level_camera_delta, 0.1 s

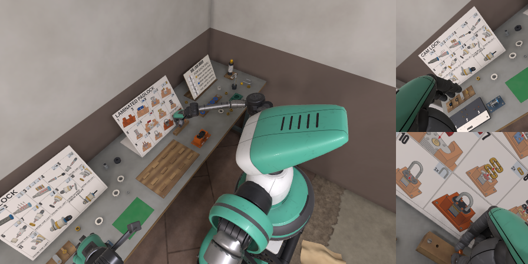R -121 1082 950, -2 100 3, -82 -3 57, 0, tips 15 37 124, 16 54 125, 6 44 70, -10 40 63, -21 39 57. L -275 746 157, 0 100 0, 82 0 -57, 96, tips 15 12 123, 21 -106 124, 4 -106 125, -13 -107 122, -28 -104 102. Base. Camera 1127, 0 77 64, 100 0 0

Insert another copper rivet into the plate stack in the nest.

Rt500502500i500498499m500500500r500500499l500500500 L500500500 B500500500
